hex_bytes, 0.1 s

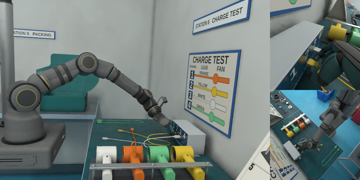R 188 317 895, 56 82 10, 15 1 -99, 5, tips 12 27 90, 15 51 92, 5 38 52. Base. Camera 356, 1 14 99, 100 -5 0

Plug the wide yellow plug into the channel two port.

80D8017FF800800800FFF800800800800800800800800800800800800
